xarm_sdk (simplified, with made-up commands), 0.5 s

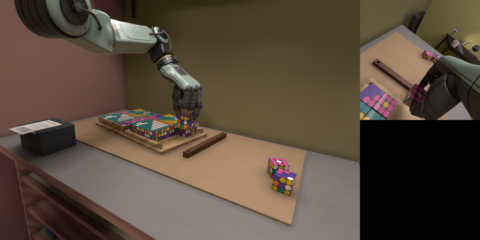R 602 -228 111, 0 -1 -100, -38 -92 0, 20, tips 20 30 149, 20 84 150, 8 54 75, -13 51 68. Base. Camera -70 -377 296, 93 23 -28, 25 -97 4
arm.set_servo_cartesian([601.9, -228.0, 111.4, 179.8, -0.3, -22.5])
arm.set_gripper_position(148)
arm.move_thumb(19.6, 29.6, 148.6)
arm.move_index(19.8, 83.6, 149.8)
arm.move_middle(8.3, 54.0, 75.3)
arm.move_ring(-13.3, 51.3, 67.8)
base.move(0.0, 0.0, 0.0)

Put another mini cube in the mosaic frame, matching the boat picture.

arm.set_servo_cartesian([610.9, -220.0, 104.6, 180.2, -0.1, -26.8])
arm.set_gripper_position(37)
arm.move_thumb(20.6, 41.4, 146.4)
arm.move_index(21.1, 71.7, 147.4)
arm.move_middle(8.3, 54.0, 75.2)
arm.move_ring(-13.3, 50.5, 68.3)
